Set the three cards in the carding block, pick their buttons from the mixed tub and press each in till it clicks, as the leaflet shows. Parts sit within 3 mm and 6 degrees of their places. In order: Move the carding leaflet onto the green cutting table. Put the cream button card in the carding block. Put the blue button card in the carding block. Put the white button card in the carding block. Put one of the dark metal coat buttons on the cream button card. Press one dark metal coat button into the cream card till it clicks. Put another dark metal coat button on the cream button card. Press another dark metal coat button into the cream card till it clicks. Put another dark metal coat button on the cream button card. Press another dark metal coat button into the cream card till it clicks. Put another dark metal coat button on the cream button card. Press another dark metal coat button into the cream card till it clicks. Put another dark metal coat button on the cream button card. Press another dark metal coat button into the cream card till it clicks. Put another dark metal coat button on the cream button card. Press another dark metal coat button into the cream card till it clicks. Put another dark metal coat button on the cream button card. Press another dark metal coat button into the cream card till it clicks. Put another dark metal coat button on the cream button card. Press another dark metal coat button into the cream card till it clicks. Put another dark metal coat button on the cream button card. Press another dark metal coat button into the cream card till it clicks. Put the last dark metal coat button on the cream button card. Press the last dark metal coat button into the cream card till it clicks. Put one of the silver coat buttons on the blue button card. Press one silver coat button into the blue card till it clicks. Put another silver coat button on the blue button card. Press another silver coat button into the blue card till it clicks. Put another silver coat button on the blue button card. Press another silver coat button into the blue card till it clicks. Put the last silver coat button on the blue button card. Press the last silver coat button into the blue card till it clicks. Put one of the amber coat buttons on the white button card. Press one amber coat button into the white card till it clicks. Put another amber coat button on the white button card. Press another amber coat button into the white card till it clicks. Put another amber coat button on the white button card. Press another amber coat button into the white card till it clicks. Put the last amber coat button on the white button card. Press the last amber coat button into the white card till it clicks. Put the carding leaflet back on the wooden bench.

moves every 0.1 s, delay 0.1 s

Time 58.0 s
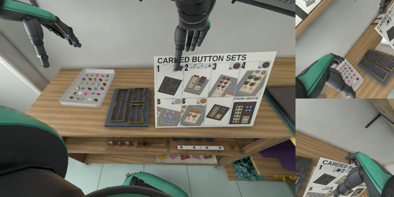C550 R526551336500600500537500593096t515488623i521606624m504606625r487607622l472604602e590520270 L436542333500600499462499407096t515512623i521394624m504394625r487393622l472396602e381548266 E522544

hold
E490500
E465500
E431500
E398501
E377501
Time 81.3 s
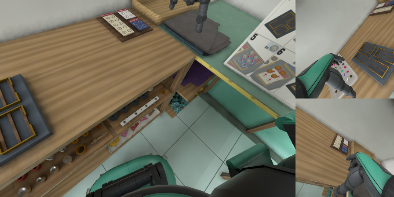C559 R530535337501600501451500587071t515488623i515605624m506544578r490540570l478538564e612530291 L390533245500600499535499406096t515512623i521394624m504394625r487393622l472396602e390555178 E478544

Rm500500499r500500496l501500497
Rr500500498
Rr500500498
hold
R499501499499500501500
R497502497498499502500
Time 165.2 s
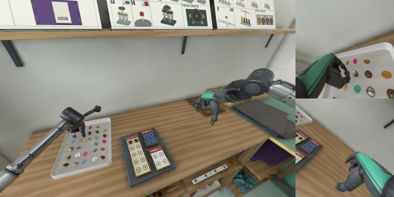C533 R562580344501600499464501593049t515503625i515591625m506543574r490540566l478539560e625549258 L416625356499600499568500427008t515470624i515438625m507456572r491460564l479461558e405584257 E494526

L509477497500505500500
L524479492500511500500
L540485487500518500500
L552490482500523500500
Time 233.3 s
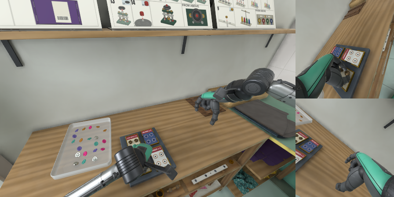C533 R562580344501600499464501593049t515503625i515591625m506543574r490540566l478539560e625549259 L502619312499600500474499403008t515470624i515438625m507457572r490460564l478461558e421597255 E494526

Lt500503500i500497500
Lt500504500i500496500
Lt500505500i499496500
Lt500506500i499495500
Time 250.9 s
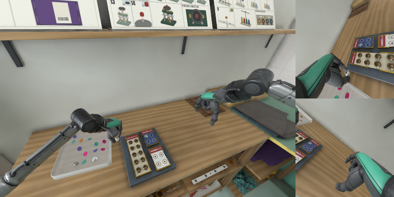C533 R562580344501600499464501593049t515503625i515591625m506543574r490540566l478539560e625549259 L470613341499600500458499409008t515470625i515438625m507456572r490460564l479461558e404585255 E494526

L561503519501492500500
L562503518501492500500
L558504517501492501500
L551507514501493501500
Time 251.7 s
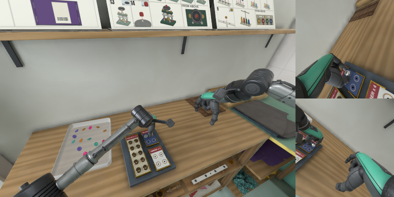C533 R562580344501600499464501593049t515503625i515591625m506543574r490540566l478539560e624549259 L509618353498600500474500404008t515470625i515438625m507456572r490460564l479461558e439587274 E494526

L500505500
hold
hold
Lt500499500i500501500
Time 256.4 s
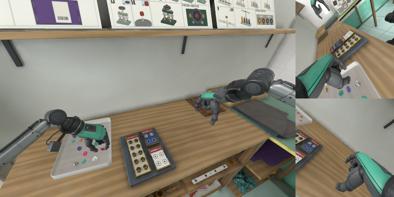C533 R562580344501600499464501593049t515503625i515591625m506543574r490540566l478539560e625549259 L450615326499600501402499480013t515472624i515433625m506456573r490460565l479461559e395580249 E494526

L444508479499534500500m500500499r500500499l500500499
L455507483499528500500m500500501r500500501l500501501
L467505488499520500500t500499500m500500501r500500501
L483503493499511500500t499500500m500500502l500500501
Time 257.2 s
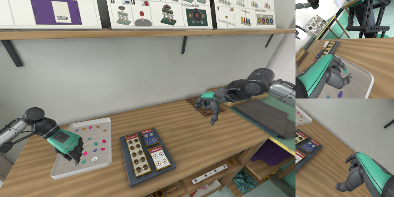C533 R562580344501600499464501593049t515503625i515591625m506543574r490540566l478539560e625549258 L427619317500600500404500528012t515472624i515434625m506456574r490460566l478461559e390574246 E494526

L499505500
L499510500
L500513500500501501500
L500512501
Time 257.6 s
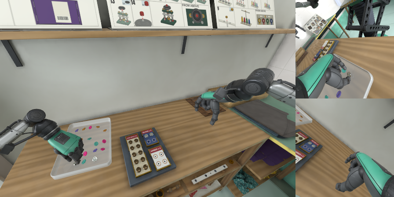C533 R562580344501600499464501593049t515503625i515591625m506543574r490540566l478539560e625549259 L427621317500600500404500528013t515473624i515434625m506456574r490460566l478461559e390575246 E494526

L500511501500500500500
L500509500
hold
hold
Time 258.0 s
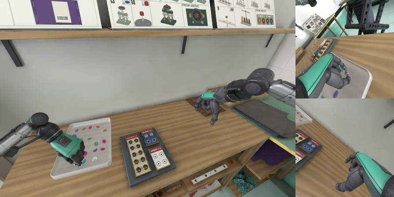C533 R562580344501600499464501593049t515503625i515591625m506543574r490540566l478539560e625549258 L427626317500600500404500529013t515473624i515434625m506456574r490460566l478461559e391576247 E494526

hold
Lt500498500i500501500
Lt500496500i500504500
Lt500496500
Lt500496500i500504500
Lt500499500i500501500
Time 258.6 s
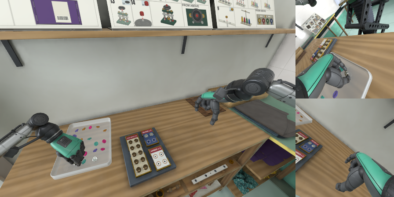C533 R562580344501600499464501593049t515503625i515591625m506543574r490540566l478539560e625549258 L427626317500600500404500529008t515470624i515437625m506456574r490460566l478461559e391576246 E494526

Lm500500499r500500499l500500499
Lt500498500i500502500m500500498
hold
Lr500500499l501500499
Li500502499
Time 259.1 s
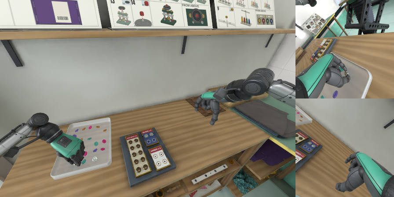C533 R562580344501600499464501593049t515503625i515591625m506543574r490540566l478539560e625549259 L427626317500600500404500529007t515469625i515437626m506456572r490460565l478461559e391576246 E494526

hold
hold
L500496500t500498499
L500490500
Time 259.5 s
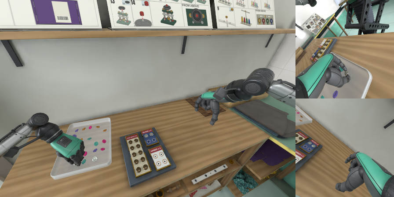C533 R562580344501600499464501593049t515503625i515591625m506543574r490540566l478539560e625549259 L427626317500600500404500529007t515469625i515437625m506456572r490460564l479461558e391576246 E494526

L503482501500498500500
L509478503500494500500
L522480507500486500500
L536485512500477500500
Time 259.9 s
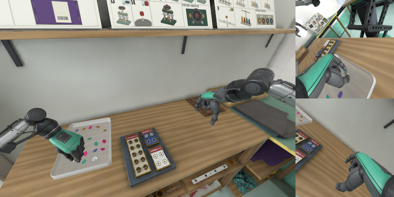C533 R562580344501600499464501593049t515503625i515591625m506543574r490540566l478539560e625549259 L429619318499600500403500523007t515469624i515437625m506456572r490460564l479461558e390575247 E494526

L547490515500470500500
L553493517500466500500
L556494517501464500500
L557495517501464500500
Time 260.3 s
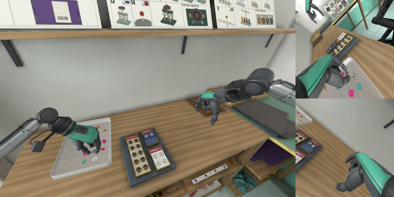C533 R562580344501600499464501593049t515503625i515591625m506543574r490540566l478539560e625549259 L448615324499600499402498481007t515469624i515437625m506456572r490460564l479461558e392578247 E494526

L557496518501464499500
L558498519501465499500
L559500519501466499500
L560501519502467500500
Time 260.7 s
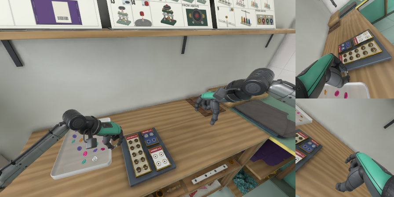C533 R562580344501600499464501593049t515503625i515591625m506543574r490540566l478539560e625549259 L471613332499600499423499436007t515469624i515437625m506456572r490460564l479461558e401584252 E494526

L560502519502467500500
L559504519501467501500
L552506516501472501500
L542508513501478501500
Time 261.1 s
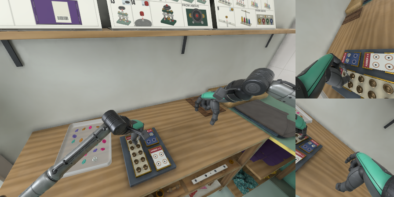C533 R562580344501600499464501593049t515503625i515591625m506543574r490540566l478539560e625549259 L495614339500600499459499409007t515469624i515437625m506456572r490460564l479461558e420591263 E494526

L526510508501487500500
L513511504501494500500
L504510501
L501506500
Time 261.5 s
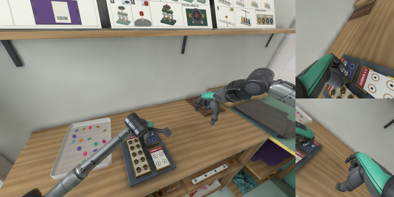C533 R562580344501600499464501593049t515503625i515591625m506543574r490540566l478539560e625549259 L505618342499600500474500403007t515469624i515437625m506456572r490460564l479461558e433592267 E494526

L500502500
hold
hold
Lt500499500i500501500
Lt500499500i500499500
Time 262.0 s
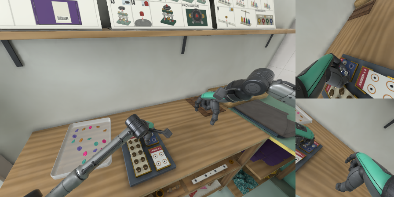C533 R562580344501600499464501593049t515503625i515591625m506543574r490540566l478539560e625549259 L505619342499600500474500403007t515469624i515437625m506456572r490460564l479461558e434593267 E494526

Lt500501500
Lt500502500i500498500
Lt500503500i500498500
Lt500504500i500497500
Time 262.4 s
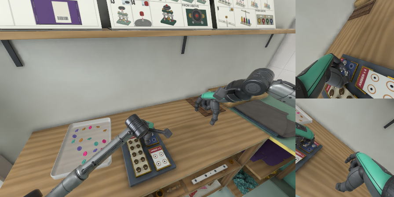C533 R562580344501600499464501593049t515503625i515591625m506543574r490540566l478539560e625549259 L505619342499600500474500403008t515469624i515436625m506456572r490460564l479461558e434593267 E494526

Lt500505500
hold
Lt500505501
hold
Lt500504501
hold
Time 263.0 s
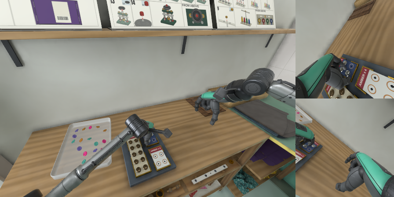C533 R562580344501600499464501593049t515503625i515591625m506543574r490540566l478539560e625549259 L505619342499600500474500403013t515473624i516433625m506456572r490460564l479461558e434593267 E494526

Lt500504501
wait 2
L500496497498500501500t500507501i499497500m500500501r500500501l500500501
L499491494496500501500t500508501
L499491489493500502500t501505500m500500502
L498495486491500503500t500499499i500499500r500500501l500500501
L499501490493500502500t500497499
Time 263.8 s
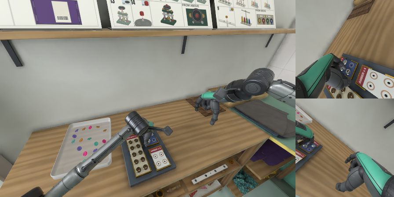C533 R562580344501600499464501593049t515503625i515591625m506543574r490540566l478539560e625549258 L504617340498600495474495404021t515480625i515431625m506456573r490460565l479461559e435592268 E494526

L499505496t500497500
L500507499
L500508500
hold
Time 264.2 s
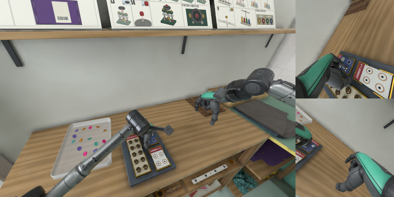C533 R562580344501600499464501593049t515503625i515591625m506543574r490540566l478539560e625549259 L504617337496599489474489404018t515477624i515431625m506456574r490460566l479461559e435592268 E494526

L499507499i500498501
hold
Li500497501
L499506498t500497500i500500501
L500502499m500500499
L498496499498501501500r500500499l500500499
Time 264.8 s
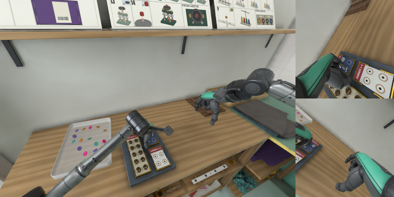C533 R562580344501600499464501593049t515503625i515591625m506543574r490540566l478539560e625549259 L504617338496599490474490404017t515476625i515432625m506456574r490460566l479461559e435592268 E494526

L488490497499503500500t500498500i500502500m500500498
L476486494502505499500t500499500m500500501r499500500l500500501
L459490489504508499500l500500501e458500483
L447496486505511498500r500500501
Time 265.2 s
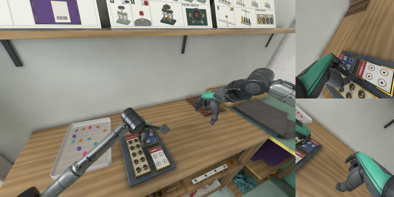C533 R562580344501600499464501593049t515503625i515591625m506543574r490540566l478539560e624549258 L499614336496599490471490405013t515473625i515433626m506457573r490460565l479461559e431592267 E494526

L440499485505512498500
L439500484505513498500
L441503484504513498500
L441507484502513499500
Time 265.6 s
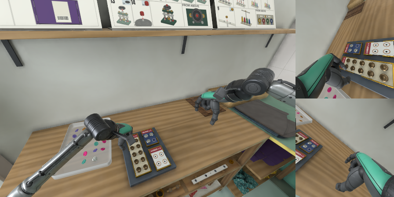C533 R562580344501600499464501593049t515503625i515591625m506543574r490540566l478539560e625549258 L477613331498600498456498410013t515473625i515434626m506457574r490460566l478461560e409590253 E494526

L442510485500512500500
L444510486500511500500
L455509489499509500500
L468506492499507500500
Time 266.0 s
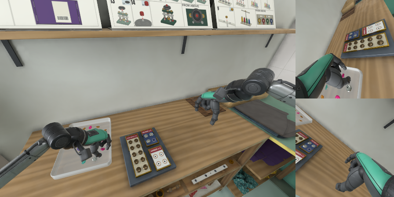C533 R562580344501600499464501593049t515503625i515591625m506543574r490540566l478539560e625549258 L453617325499600501441500419013t515473625i515434626m506457574r490460566l478461560e391582237 E494526

L483503496
L494501499500501500500
hold
hold
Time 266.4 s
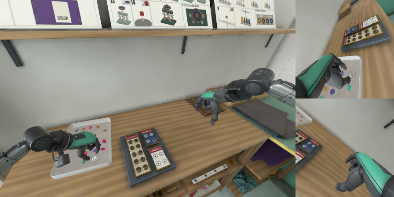C533 R562580344501600499464501593049t515503625i515591625m506543574r490540566l478539560e625549258 L445619322499600500436500423013t515473625i515434626m506457574r490460566l478461560e387577232 E494526

L500505500
L500511500500499499500
L500514500
L500513500
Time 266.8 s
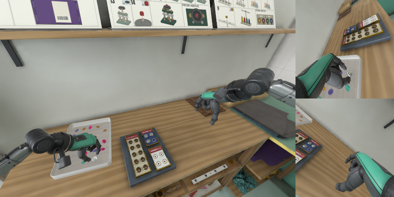C533 R562580344501600499464501593049t515503625i515591625m506543574r490540566l478539560e625549258 L445622322500600500436500423013t515473625i515434626m506457574r490460566l478461560e387578232 E494526

L500511500
L500509500
hold
hold
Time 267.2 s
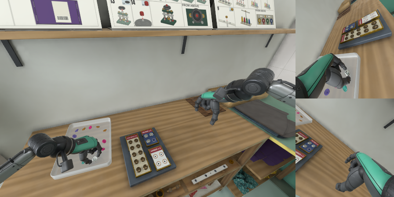C533 R562580344501600499464501593049t515503625i515591625m506543574r490540566l478539560e625549259 L445626323500600500436500423013t515473625i515434626m506457574r490460566l478461560e388579231 E494526

L500501500
hold
hold
L501501499
Lt499500500i499500500
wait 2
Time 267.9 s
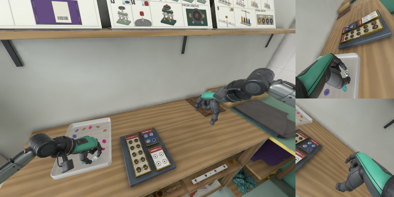C533 R562580344501600499464501593049t515503625i515591625m506543574r490540566l478539560e625549259 L445626322500600500437500423013t514473624i515434625m506457574r490460566l478461560e388579231 E494526

Lt500494500i500505500
Lt501498500i501502500m500500499r500500499l501500499
Lt501497499i501503499
Lt501497499i501503499m500500498r500500498
Ll500500499
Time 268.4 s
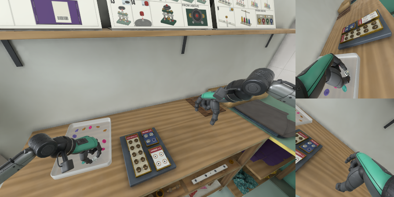C533 R562580344501600499464501593049t515503625i515591625m506543574r490540566l478539560e625549259 L445626322500600500437500423009t515470624i516437625m506456574r490460565l479461559e388579231 E494526

Li500502500
hold
L500498500
L500494500
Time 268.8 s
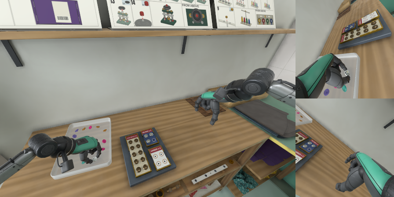C533 R562580344501600499464501593049t515503625i515591625m506543574r490540566l478539560e625549259 L445626322500600500437500423008t515470624i516438625m506457572r490460564l479461558e388579231 E494526

L502487501
L505479502500499500500
L515478505500497500500
L529481510500494500500
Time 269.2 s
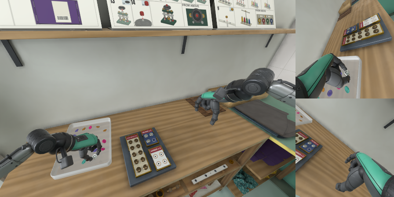C533 R562580344501600499464501593049t515503625i515591625m506543574r490540566l478539560e625549259 L446620323500600500437500422008t515470624i516437625m506457572r490460564l479461558e388578232 E494526

L544487514499491500500
L553490518500489500500
L557493519500489501500
L558494519500489501500
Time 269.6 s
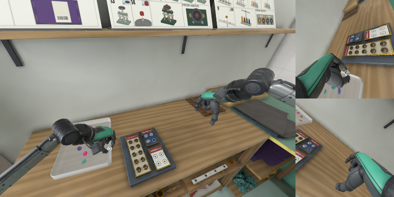C533 R562580344501600499464501593049t515503625i515591625m506543574r490540566l478539560e625549258 L465615329500600500448500415008t515470624i516437625m506457572r490460564l479461558e397585244 E494526

L559496519501489500500
L559499520501489500500
L559502519501489500500
L559503519501490500500
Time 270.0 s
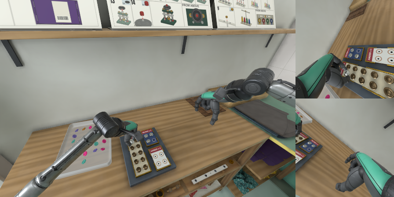C533 R562580344501600499464501593049t515503625i515591625m506543574r490540566l478539560e625549259 L489613337499600500461499408008t515470624i516437625m506457572r490460564l479461558e416591259 E494526

L554505518501491500500
L546507515501493500500
L532510510501495500500
L518512506
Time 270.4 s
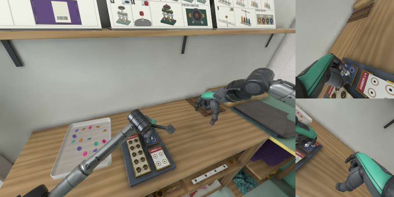C533 R562580344501600499464501593049t515503625i515591625m506543574r490540566l478539560e624549258 L509615344499600500472500404008t515470624i516437625m506457572r490460564l479461558e437591269 E494526

L506511503500499500500
L501508501
L500504500
hold
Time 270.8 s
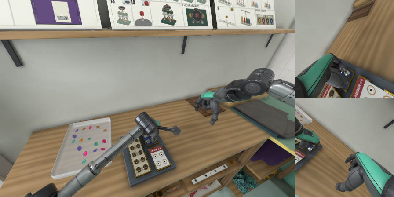C533 R562580344501600499464501593049t515503625i515591625m506543574r490540566l478539560e625549259 L513619345499600500474500403008t515470624i516438625m506457572r490460564l479461558e442591270 E494526

hold
L499502499
hold
L499502499500500500500
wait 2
